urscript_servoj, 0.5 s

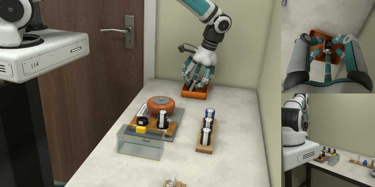R joints -43 63 62 11 69 -27, 488 463 51, -29 -4 -96, 40 90 -16, 50, tips 0 -33 146, 31 -10 146, 19 26 146, -20 27 146, -31 -10 146. Torso joints 703. Base. Camera 759 -589 473, -40 82 -41, 90 44 0
servoj([-0.7552, 1.1018, 1.0835, 0.1845, 1.2039, -0.4671])
rq_move(174)
set_thumb([0.000, -0.033, 0.146])
set_index([0.031, -0.010, 0.146])
set_middle([0.019, 0.026, 0.146])
set_ring([-0.020, 0.027, 0.146])
set_little([-0.031, -0.010, 0.146])
set_torso([0.703])
set_base([0.000, 0.000, 0.0000])

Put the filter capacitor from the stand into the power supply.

servoj([-0.6944, 0.9569, 1.1901, 0.1353, 1.1988, -0.6185])
rq_move(170)
set_thumb([0.000, -0.034, 0.146])
set_index([0.032, -0.010, 0.146])
set_middle([0.020, 0.028, 0.147])
set_ring([-0.021, 0.028, 0.146])
set_little([-0.033, -0.011, 0.146])
